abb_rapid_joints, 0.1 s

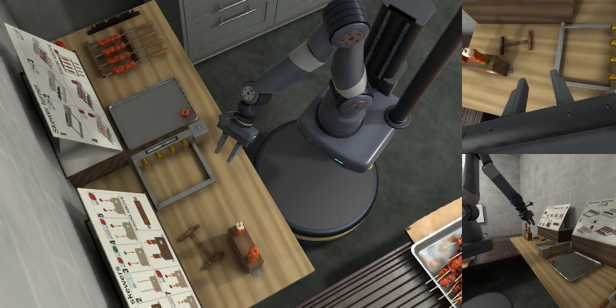R joints 41 21 118 75 27 75, 434 -192 212, 66 1 -75, -1 -100 -2, 37. Torso joints 525. Base. Camera 904 178 1621, -31 -23 -92, -62 78 2
MoveAbsJ [40.7,20.6,118.3,74.9,27.2,75.0], vmax, fine, tool0;
g_MoveTo 36.7;
Set_torso [525.2];
Set_base [0.0,0.0,0.0];

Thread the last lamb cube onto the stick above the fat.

MoveAbsJ [51.7,25.3,113.7,69.5,37.4,67.4], vmax, fine, tool0;
Set_base [0.0,-0.2,0.0];
